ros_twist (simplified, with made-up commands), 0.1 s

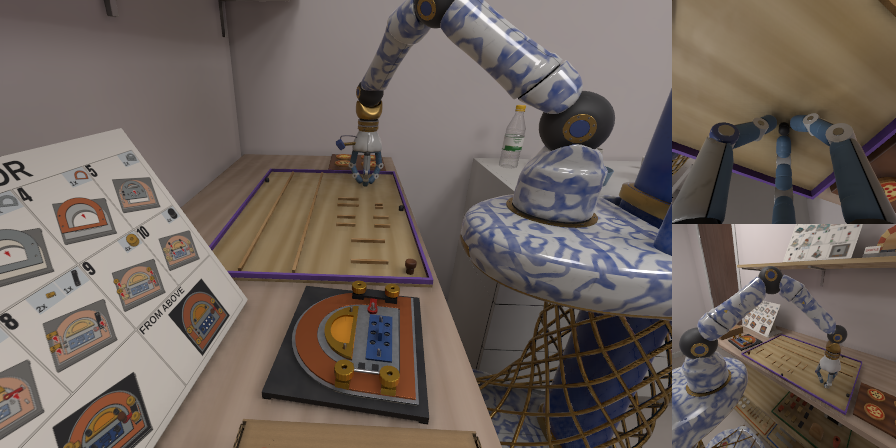R 419 -356 21, 0 0 -100, 1 -100 0, 19, tips 0 -18 147, 15 8 147, -15 9 146. Base. Camera 452 669 348, 5 -90 -42, -100 -6 1

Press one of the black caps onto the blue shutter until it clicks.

twist: {linear: {x: 0.000, y: 0.000, z: 0.000}, angular: {x: 0.00, y: 0.00, z: 0.00}}
gripper: {position: 0.010}
thumb: {thumb_x: 0.000, thumb_y: 0.000, thumb_z: 0.000}
index: {index_x: 0.000, index_y: 0.000, index_z: 0.000}
middle: {middle_x: 0.000, middle_y: 0.000, middle_z: 0.000}
cmd_vel: {linear: {x: 0.000, y: 0.000}, angular: {z: 0.00}}
